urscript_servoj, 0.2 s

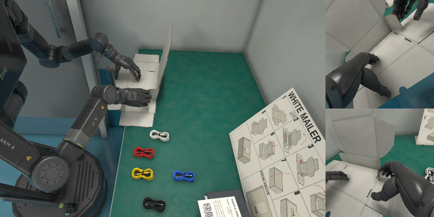R joints 42 22 -59 103 22 -55 87, 494 59 864, 5 69 -73, 100 -9 -1, 71, tips 15 5 124, 21 94 124, 4 88 125, -12 89 122, -28 90 109. L joints 8 27 -5 116 29 -73 2, 451 251 811, 9 -1 -100, -96 27 -9, 96, tips 15 12 123, 21 -106 124, 4 -107 125, -13 -107 122, -28 -104 102. Torso joints 290. Base. Camera 487 -681 1533, 12 69 -71, 99 -13 4
servoj([0.7329, 0.3850, -1.0259, 1.7929, 0.3811, -0.9548, 1.5208]) # right
rq_move(67) # right
set_thumb([0.015, 0.005, 0.124]) # right
set_index([0.021, 0.094, 0.124]) # right
set_middle([0.004, 0.088, 0.125]) # right
set_ring([-0.012, 0.089, 0.122]) # right
set_little([-0.028, 0.090, 0.109]) # right
servoj([0.1335, 0.4777, -0.0941, 2.0229, 0.5028, -1.2796, 0.0293]) # left
rq_move(0) # left
set_thumb([0.015, 0.012, 0.123]) # left
set_index([0.021, -0.106, 0.124]) # left
set_middle([0.004, -0.107, 0.125]) # left
set_ring([-0.013, -0.107, 0.122]) # left
set_little([-0.028, -0.104, 0.102]) # left
set_torso([0.290])
set_base([0.000, 0.000, 0.0000])

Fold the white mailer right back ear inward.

servoj([0.7223, 0.2040, -1.0630, 1.7240, 0.0970, -1.1266, 1.6565]) # right
rq_move(74) # right
set_index([0.022, 0.088, 0.125]) # right
set_middle([0.004, 0.089, 0.125]) # right
set_little([-0.028, 0.091, 0.109]) # right
servoj([0.1489, 0.4751, -0.1112, 1.9894, 0.5095, -1.3098, 0.0290]) # left
set_thumb([0.016, 0.013, 0.123]) # left
set_index([0.021, -0.107, 0.123]) # left
set_middle([0.004, -0.105, 0.128]) # left
